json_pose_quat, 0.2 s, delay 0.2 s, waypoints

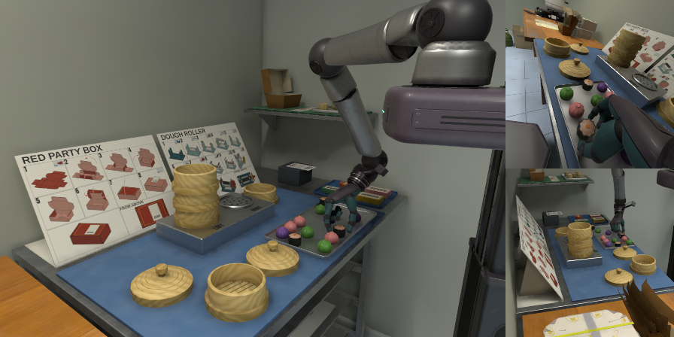R 252 -241 37, -9 31 -95, 88 46 6, 28, tips 15 17 124, 15 77 125, 6 43 74, -10 40 66, -22 39 60. Base. Camera 145 738 471, 35 -90 -26, -93 -36 1
{"arm": {"position": [0.252, -0.241, 0.037], "rotation": [0.122, -0.507, -0.846, -0.110], "gripper": 0.028, "thumb": [0.015, 0.017, 0.124], "index": [0.015, 0.077, 0.125], "middle": [0.006, 0.043, 0.074], "ring": [-0.010, 0.040, 0.066], "little": [-0.022, 0.039, 0.060]}, "base": [0.000, 0.000, 0.000]}

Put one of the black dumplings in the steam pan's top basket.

{"arm": {"position": [0.253, -0.241, 0.037], "gripper": 0.021, "thumb": [0.015, 0.022, 0.124], "index": [0.015, 0.072, 0.125], "middle": [0.006, 0.044, 0.074], "little": [-0.021, 0.039, 0.060]}, "base": [-0.001, 0.000, 0.000]}
